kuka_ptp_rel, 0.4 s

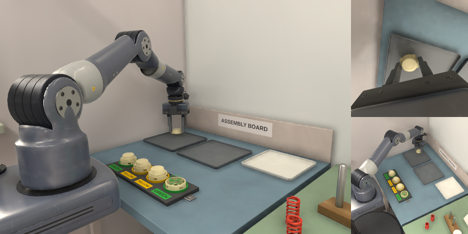R joints -26 77 31 0 72 -8, 656 288 35, 0 1 -100, 55 -84 -1, 47. Torso joints 522. Base. Camera -101 -600 365, 63 74 -23, 76 -65 -4

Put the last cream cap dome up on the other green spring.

PTP_REL {A1 3.38, A2 -15.16, A3 28.24, A4 0.05, A5 -13.05, A6 -3.49}
GRIP(44.5)
